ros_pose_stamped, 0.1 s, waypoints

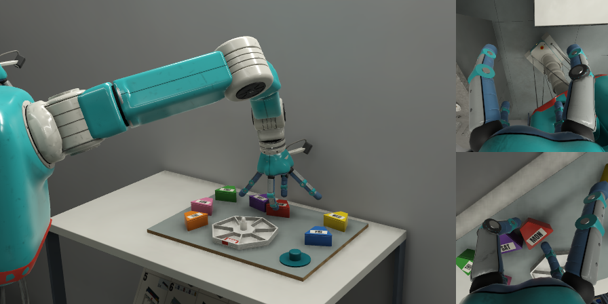R 337 -690 46, 5 -12 -99, -88 46 -10, 50, tips 0 -32 123, 95 0 110, 0 32 123, -95 0 110. L 351 -52 282, 0 0 -100, 0 -100 0, 126, tips 0 73 123, 73 0 123, 0 -73 123, -73 0 123. Base. Camera -1050 -451 621, 95 -8 -31, -9 -100 -3
right_pose: {position: {x: 0.3374, y: -0.6903, z: 0.0459}, orientation: {x: 0.515, y: -0.854, z: 0.066, w: 0.011}}
right_gripper: {position: 0.0503}
right_thumb: {thumb_x: 0.0000, thumb_y: -0.0320, thumb_z: 0.1230}
right_index: {index_x: 0.0950, index_y: 0.0000, index_z: 0.1097}
right_middle: {middle_x: 0.0000, middle_y: 0.0317, middle_z: 0.1233}
right_ring: {ring_x: -0.0950, ring_y: 0.0000, ring_z: 0.1097}
left_pose: {position: {x: 0.3511, y: -0.0518, z: 0.2817}, orientation: {x: -1.000, y: -0.002, z: 0.001, w: 0.002}}
left_gripper: {position: 0.1261}
left_thumb: {thumb_x: 0.0000, thumb_y: 0.0727, thumb_z: 0.1231}
left_index: {index_x: 0.0728, index_y: 0.0000, index_z: 0.1231}
left_middle: {middle_x: 0.0000, middle_y: -0.0728, middle_z: 0.1231}
left_ring: {ring_x: -0.0728, ring_y: 0.0000, ring_z: 0.1231}
base: {forward: 0.0000, left: 0.0000, turn_left: 0.000}

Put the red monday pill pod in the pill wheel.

right_pose: {position: {x: 0.3368, y: -0.6905, z: 0.0371}, orientation: {x: 0.509, y: -0.858, z: 0.067, w: 0.008}}
right_gripper: {position: 0.0512}
right_thumb: {thumb_x: 0.0000, thumb_y: -0.0318, thumb_z: 0.1230}
right_index: {index_x: 0.0969, index_y: 0.0000, index_z: 0.1086}
right_middle: {middle_x: 0.0000, middle_y: 0.0320, middle_z: 0.1234}
right_ring: {ring_x: -0.0969, ring_y: 0.0000, ring_z: 0.1086}
left_pose: {position: {x: 0.3509, y: -0.0518, z: 0.2818}, orientation: {x: -1.000, y: 0.002, z: 0.000, w: 0.003}}
base: {forward: -0.0004, left: -0.0001, turn_left: 0.001}
